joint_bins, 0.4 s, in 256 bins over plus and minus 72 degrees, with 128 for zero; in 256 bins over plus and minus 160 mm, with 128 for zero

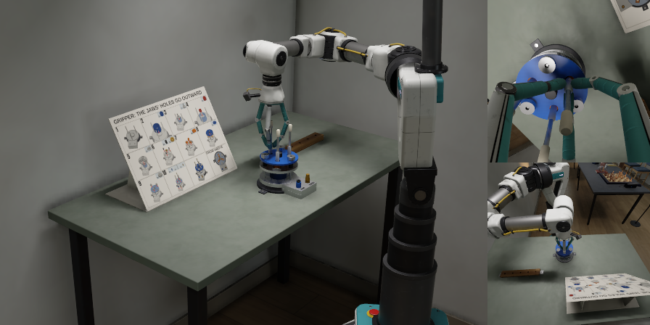R joints 88 59 -79 113 -91 96 -30, 452 -211 132, 0 0 -100, -11 -99 0, 8, tips 0 -11 199, 9 5 199, -9 6 199. Torso joints 299. Base. Camera 292 2029 1043, 10 -91 -40, -99 -11 1

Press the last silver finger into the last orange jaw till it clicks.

128 128 128 128 128 128 128 0 128 128 128 128 128 128 128 128 128 128 128 128 128
